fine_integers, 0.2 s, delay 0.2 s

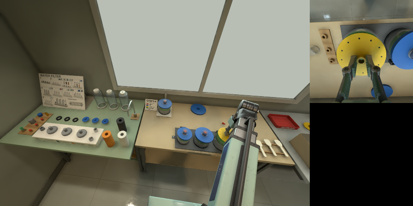R 535 -231 134, 0 0 -100, 0 100 0, 21. Base. Camera 38 181 801, 73 9 -67, 13 -99 0
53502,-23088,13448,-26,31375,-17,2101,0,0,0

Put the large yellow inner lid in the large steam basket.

53495,-23083,11302,-27,31366,-28,1131,2,-18,0
